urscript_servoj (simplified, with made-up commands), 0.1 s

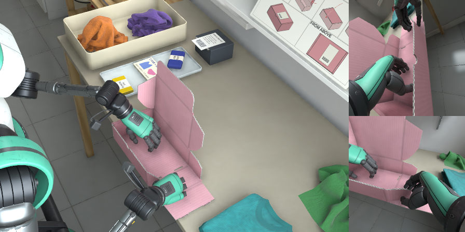R joints -8 30 0 128 41 -53 26, 447 -166 813, 14 52 -84, 99 -1 15, 27, tips 16 27 124, 21 68 125, 4 69 125, -12 70 122, -27 72 109. L joints 40 32 -49 112 39 -69 -7, 472 24 799, 16 10 -98, -50 86 0, 44, tips 15 -18 124, 21 -76 125, 4 -77 125, -13 -77 122, -28 -79 109. Torso joints 219. Base. Camera 80 -850 1871, 36 61 -70, 87 -50 1
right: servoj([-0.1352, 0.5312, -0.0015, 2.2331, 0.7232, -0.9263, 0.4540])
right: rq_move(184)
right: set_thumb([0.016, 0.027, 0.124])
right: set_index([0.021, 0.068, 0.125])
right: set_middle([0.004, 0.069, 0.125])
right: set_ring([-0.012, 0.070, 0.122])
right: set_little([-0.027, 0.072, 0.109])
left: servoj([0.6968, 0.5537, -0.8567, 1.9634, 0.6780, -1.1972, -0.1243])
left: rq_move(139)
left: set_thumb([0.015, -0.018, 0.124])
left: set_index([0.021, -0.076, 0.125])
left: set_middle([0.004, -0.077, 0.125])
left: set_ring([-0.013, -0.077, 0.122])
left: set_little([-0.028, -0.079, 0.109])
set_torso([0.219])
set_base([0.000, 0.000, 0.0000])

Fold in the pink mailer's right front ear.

right: servoj([0.0509, 0.5054, -0.1068, 2.1296, 0.6957, -1.0202, 0.4972])
right: rq_move(174)
right: set_thumb([0.015, 0.023, 0.124])
right: set_index([0.021, 0.069, 0.125])
right: set_middle([0.004, 0.069, 0.126])
left: servoj([0.6988, 0.5463, -0.8692, 1.9430, 0.6745, -1.2055, -0.1285])
left: rq_move(127)
left: set_index([0.023, -0.085, 0.127])
left: set_ring([-0.013, -0.076, 0.122])
set_base([0.000, 0.000, 0.0001])
